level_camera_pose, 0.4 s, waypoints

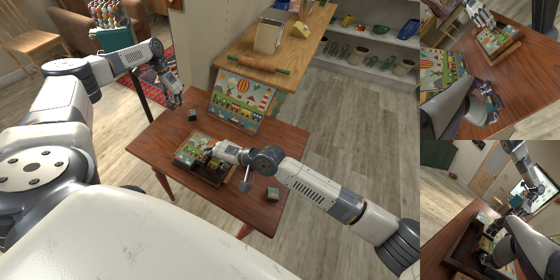R 15 578 320, -31 93 18, -80 -36 48, 48, tips 15 15 125, 24 78 125, 6 78 125, -10 41 65, -22 40 58. L -172 548 611, -18 98 11, -83 -21 51, 34, tips 15 -22 124, 23 -71 125, 6 -71 125, -10 -40 60, -21 -40 54. Camera 629, 0 81 59, 100 0 0
R504645330469593518420464548048t500500500i500500500m500500500r500500500l500500500 L457637403482598511417479551034t500500500i500500500m500500500r500500500l500500500

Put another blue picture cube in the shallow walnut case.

R502643331470593518420464548048m500499500r500499501l501500501 L468632380483598510417480551020t501486497i499509498m500507498r500499497l500499498
